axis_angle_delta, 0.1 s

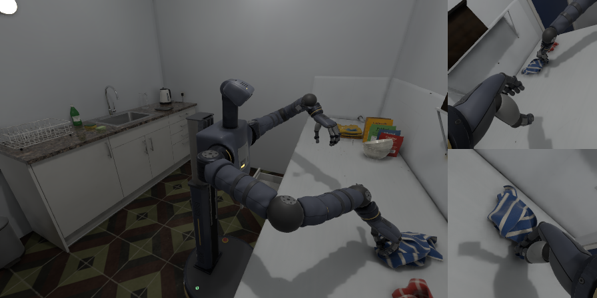R 680 -105 911, 3 0 -100, 100 0 3, 0, tips 12 48 122, 21 46 124, 2 56 127, -12 47 122, -28 49 110. L 451 216 1152, 14 -10 -98, -81 56 -17, 60, tips 15 -9 124, 21 -84 125, 4 -85 125, -12 -85 122, -28 -87 110. Base. Camera 417 -806 1525, -41 82 -41, 90 44 -1

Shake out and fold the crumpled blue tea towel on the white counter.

right position: -0.1 0.0 0.9; rotation: -0.10 0.91 0.39 0.1; thumb: 0.8 3.3 -2.1; index: -0.2 -1.8 -0.9; middle: 0.3 -1.6 -0.8; ring: 0.0 0.0 0.0; little: 0.0 0.1 0.0
left position: 0.0 0.0 0.0; gripper: 6.0; thumb: 0.0 0.0 0.0; index: 0.0 -0.1 0.0; middle: 0.0 0.0 0.0; ring: 0.0 0.0 0.0; little: 0.0 0.0 0.0
